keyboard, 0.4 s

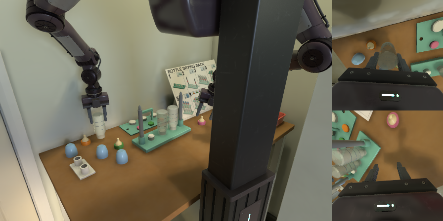R 173 440 909, -26 96 13, 96 28 -9, 53. L -317 446 890, 0 100 0, 93 0 37, 51. Base. Camera 556, -1 41 91, 100 1 0

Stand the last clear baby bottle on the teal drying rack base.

L> d10 r42 e5 x10
